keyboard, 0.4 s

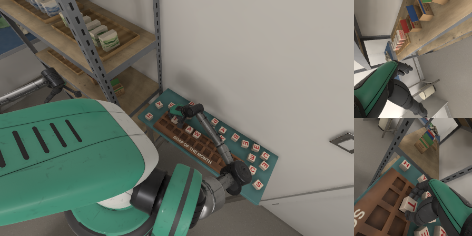R 31 829 498, 2 100 8, -81 -3 59, 31, tips 15 22 124, 24 69 125, 6 69 125, -10 43 56, -22 42 51. L -587 659 522, -69 70 -20, 1 -27 -96, 96, tips 15 12 123, 21 -106 124, 4 -106 125, -13 -107 122, -28 -104 102. Base. Camera 879, 4 85 52, 100 -5 0

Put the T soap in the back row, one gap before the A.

R> f7 x15
